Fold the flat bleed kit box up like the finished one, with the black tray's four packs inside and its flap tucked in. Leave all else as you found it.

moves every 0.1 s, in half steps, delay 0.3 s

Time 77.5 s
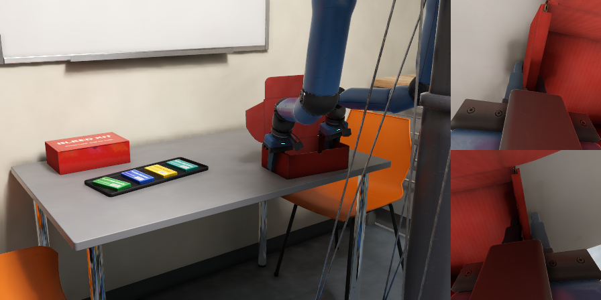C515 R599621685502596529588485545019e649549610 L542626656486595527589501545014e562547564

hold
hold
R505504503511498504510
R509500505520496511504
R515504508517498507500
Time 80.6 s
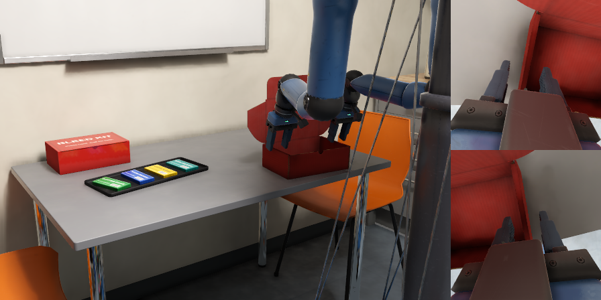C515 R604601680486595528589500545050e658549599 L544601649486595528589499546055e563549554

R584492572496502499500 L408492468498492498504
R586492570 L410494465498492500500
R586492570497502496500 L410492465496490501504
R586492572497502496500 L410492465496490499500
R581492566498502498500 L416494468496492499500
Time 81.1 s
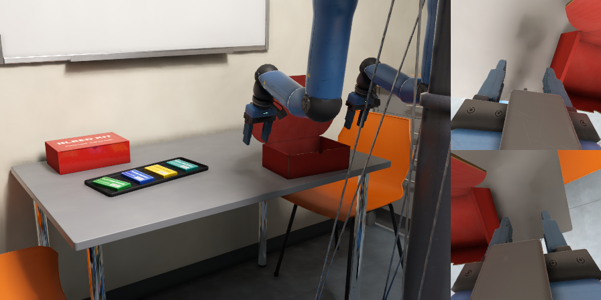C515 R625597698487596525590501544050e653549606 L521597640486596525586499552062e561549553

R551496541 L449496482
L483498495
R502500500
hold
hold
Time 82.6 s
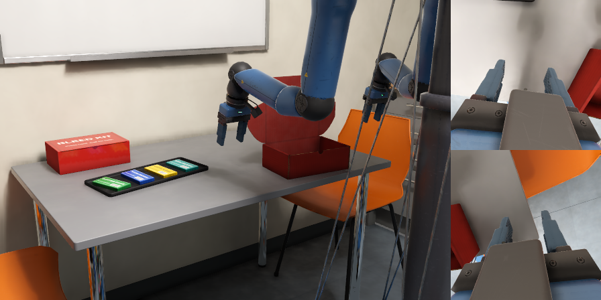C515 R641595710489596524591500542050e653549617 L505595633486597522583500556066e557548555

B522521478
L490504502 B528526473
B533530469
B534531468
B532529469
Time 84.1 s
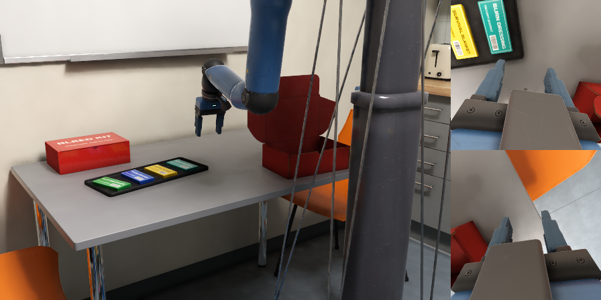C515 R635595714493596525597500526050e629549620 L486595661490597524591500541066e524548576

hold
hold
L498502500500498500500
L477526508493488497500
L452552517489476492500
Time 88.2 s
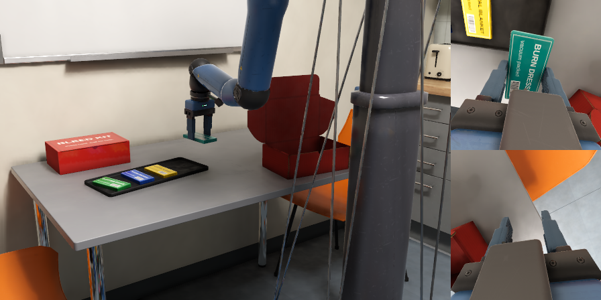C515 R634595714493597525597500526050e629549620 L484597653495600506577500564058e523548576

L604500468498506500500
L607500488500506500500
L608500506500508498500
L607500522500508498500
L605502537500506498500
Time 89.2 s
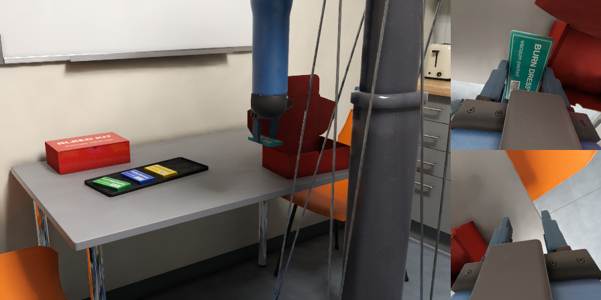C515 R634595714493597525597500526050e629549620 L539598649496600506585500553058e530549569

L601498549500508498500
L601498549502506498500
L600500547502506498500
L596500544500506500500
L559498527
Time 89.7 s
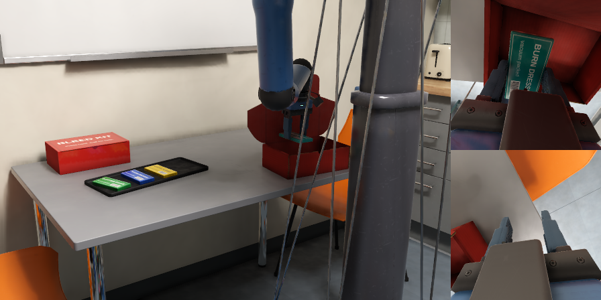C515 R634595714493597525597500526050e629549620 L567598663497600506588500548058e540546588

L520496509
L500498500
hold
hold
hold
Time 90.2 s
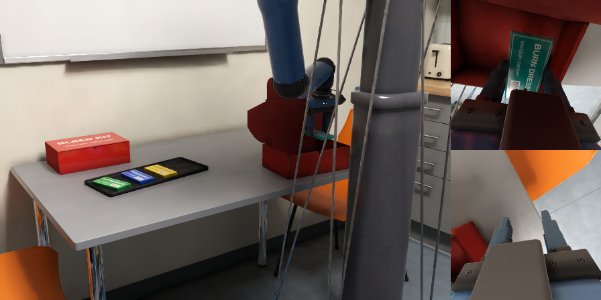C515 R634595714493597525597500526050e629549620 L583598671497600506589500545058e547542596

hold
hold
hold
hold
L495532505
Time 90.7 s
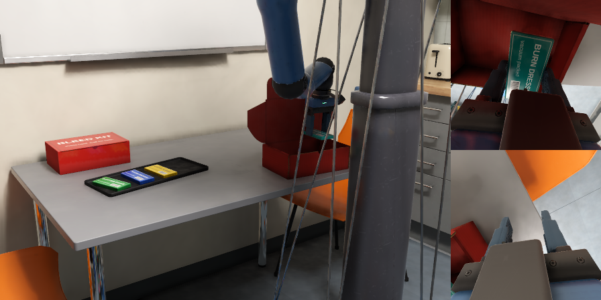C515 R634595714493597525597500526050e629549620 L582598671497600506589500545058e547542596

L493564509
L494576511
L496574511
L497574509
L497572505
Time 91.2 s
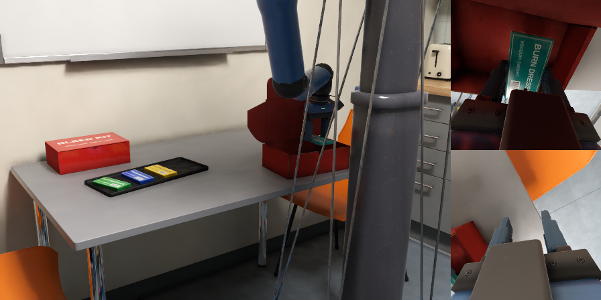C515 R634595714493597525597500526050e629549620 L581608672497600506589500545058e547541598

L498550502
L500528500502500498511
L500512500
L500506500500500500500
hold
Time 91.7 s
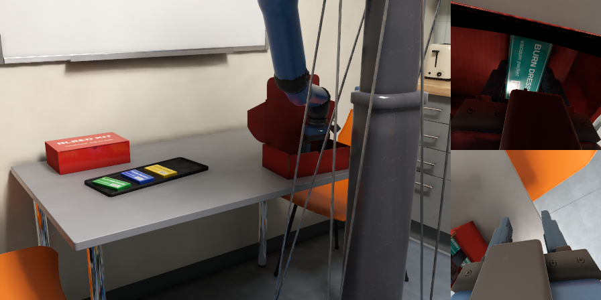C515 R634595714493597525597500526050e629549620 L581625673497600506589500545058e549538603

L500500500
hold
hold
hold
hold
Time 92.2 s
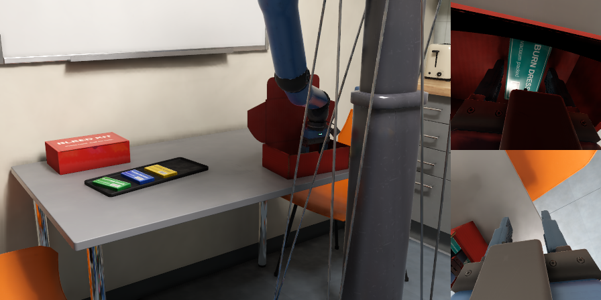C515 R634595714493597525597500526050e629549620 L581627674497600506589500545069e549538604

L500454500
L500408500500500500497
L498392498
L491396493
L467416481
L439440469
L418470456
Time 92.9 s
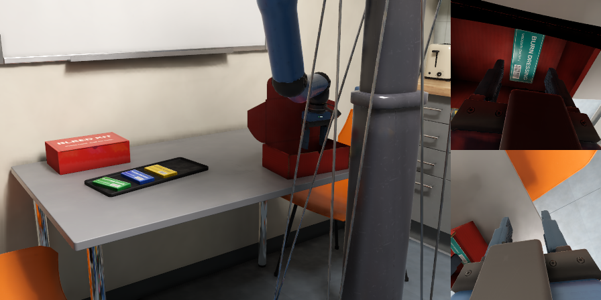C515 R634595714493597525597500526050e629549620 L580605673498600507589499545066e546541598

L407490449500498500500
L403500448
L405502450498498502500
L405502450498498502500
L405500450500496502500
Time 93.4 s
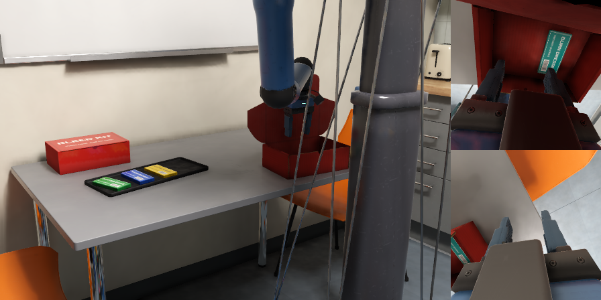C515 R634595714493597525597500526050e629549620 L558597661498600507589499546066e535547582

L404500454
L401500459500498500500
L398500467498496500500
L397500475498494502500
L394500484500492502500
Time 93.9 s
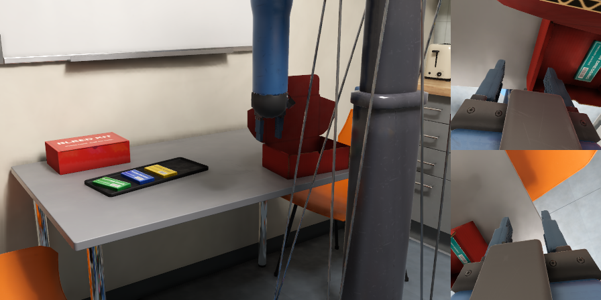C515 R634595714493597525597500526050e629549620 L532597648498600507588499548066e530549565

L394500492500492502500
L393502500500492502500
L392502508500490502500
L391500513498490502500
L391498513498490502500
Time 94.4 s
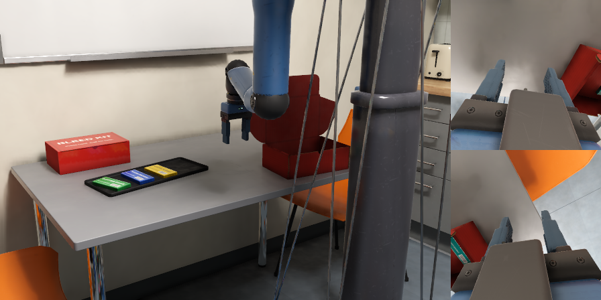C515 R634595714493597525597500526050e629549620 L504598644497600506584499554066e529549565

L393500512500490502500
L393500514500490502500
L391500515500490502500
L391504513500490500500
L395512512500490500500
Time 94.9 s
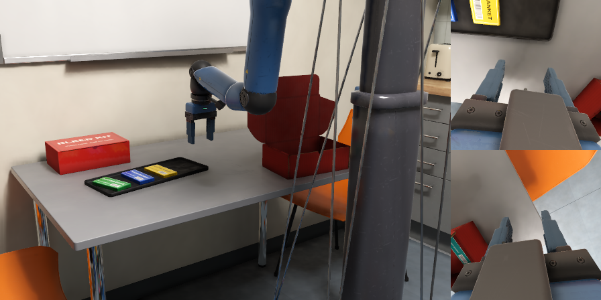C515 R634595714493597525597500526050e629549620 L474598646497600506579499561066e521548577

L401522511500490502500
L427550509
L458570506500496502500
L484550502
L496516501
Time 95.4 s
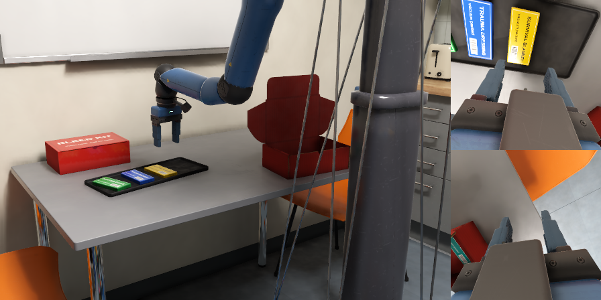C515 R634595714493597525597500526050e629549620 L448605649496600505574499568066e506543589

hold
L502500500
hold
hold
L496542511
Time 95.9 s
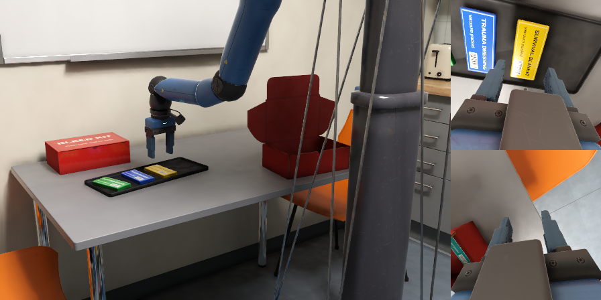C515 R634595714493597525597500526050e629549620 L446611649495600505573500568066e504542590

L491578518500502500500
L492568513
L497540507
L500520500
L502506500500500500488
L500502500
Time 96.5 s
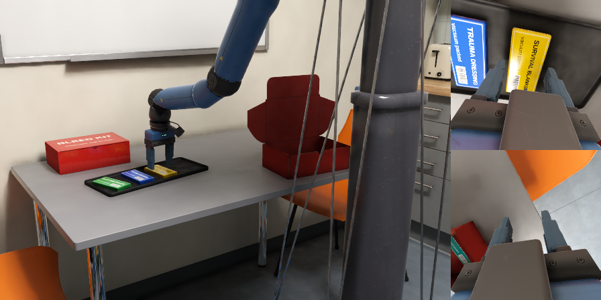C515 R634595714493597525597500526050e629549620 L444624652496600505574500568066e499538595

L500504500
hold
hold
hold
L500502498500500500494
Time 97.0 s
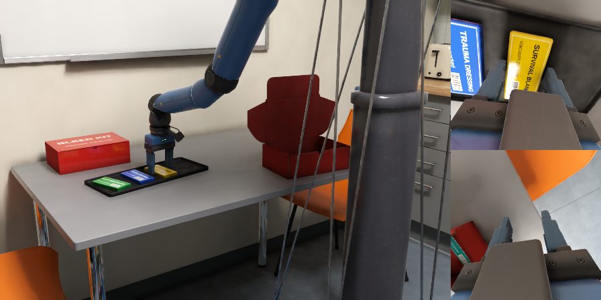C515 R634595714493597525597500526050e629549620 L444626652496600505573500568058e498538596

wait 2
L500454500
L502408500
L512390496
L527396492500502500500
L554418486500504500500
L582446479500504500500
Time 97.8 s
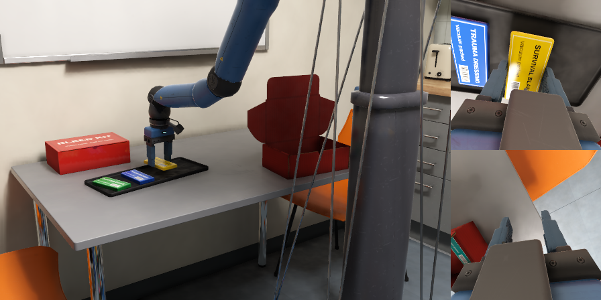C515 R634595714493597525597500526050e629549620 L444614652495600505573500568058e503541591

L599472475500506498500
L605488472500506498500
L607496471500506500500
L607498471500506500500
L607500471500506498500
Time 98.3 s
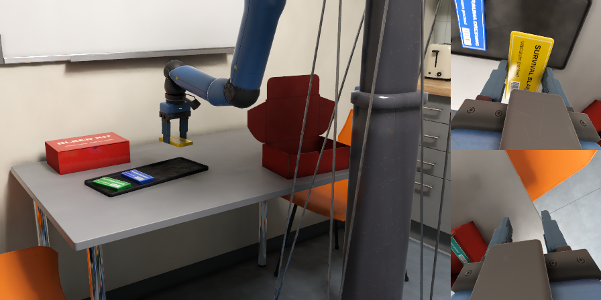C515 R634595714493597525597500526050e629549620 L464598647496600506576500565058e518547580

L607500473500506498500
L608500481500506498500
L609500487500506498500
L611500497500506500500
L609500510500506500500
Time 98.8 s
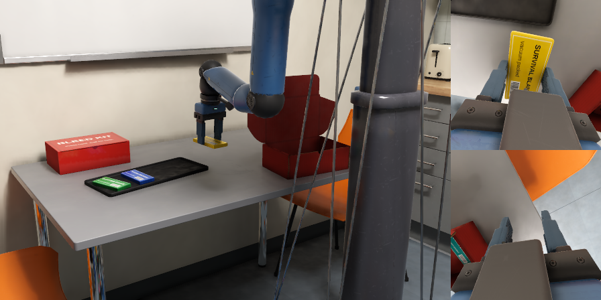C515 R634595714493597525597500526050e629549620 L493597640496600506580500561058e530549563

L607500522500508498500
L606500532
L603500541500506498500
L602500547502506498500
L602500547502506498500
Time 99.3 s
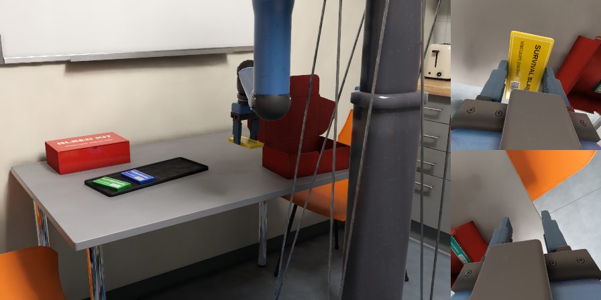C515 R634595714493597525597500526050e629549620 L523597642496600506583501556058e530549561

L602500547500506498500
L601500549500506498500
L601500549502506498500
L601498549502506498500
L601498549500506500500
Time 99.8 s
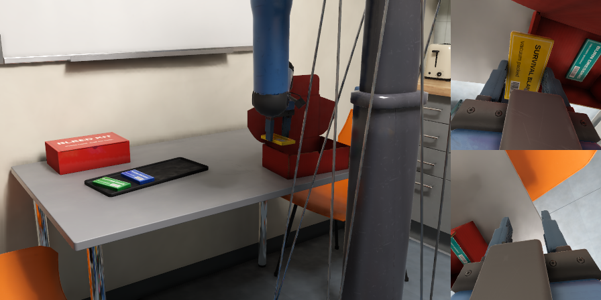C515 R634595714493597525597500526050e629549620 L550598655496600505586500551058e533548577

L601500549500506500500
L594500544500506498500
L559498525502504498500
L520496509
L500498500
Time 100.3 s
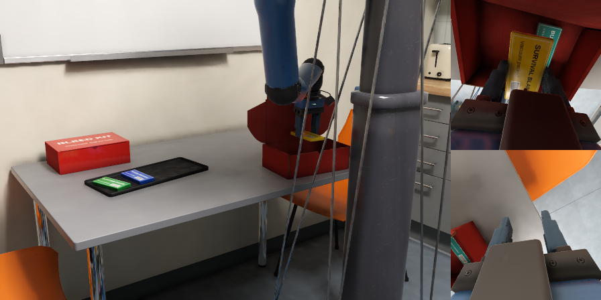C515 R634595714493597525597500526050e629549620 L577599668496600506589501546058e545542595

hold
hold
hold
L497542509
L494586515
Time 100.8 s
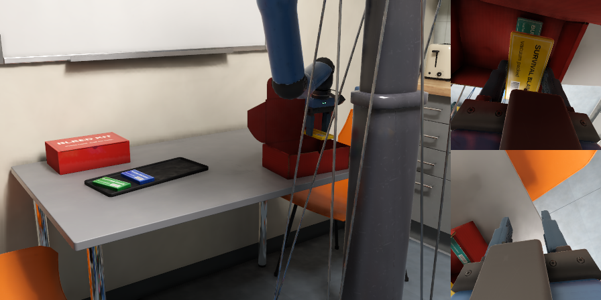C515 R634595714493597525597500526050e629549620 L582598670497600507589499545058e546542596

L494602515
L494594511
L495566507
L498534502500500500511
L500514500
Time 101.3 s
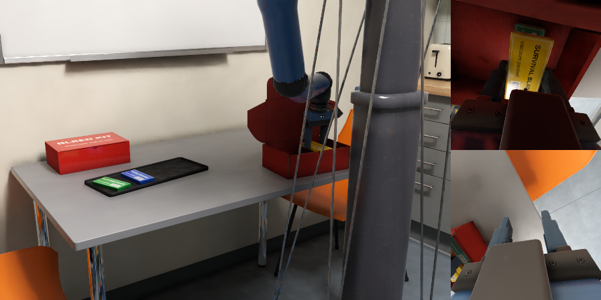C515 R634595714493597525597500526050e629549620 L581616673497600506589500545058e548540601

L500506500
hold
hold
hold
hold
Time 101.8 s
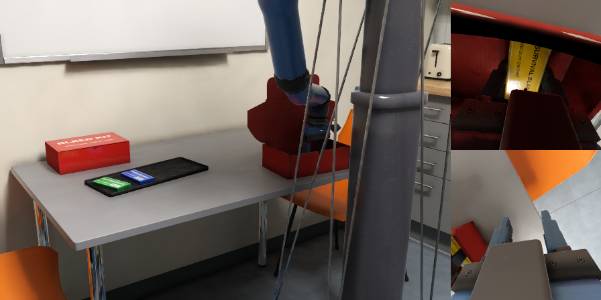C515 R634595714493597525597500526050e629549620 L581623674497600506589500545060e549538603

hold
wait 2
L500454500
L500408498500500500497
L493392495
L482400489
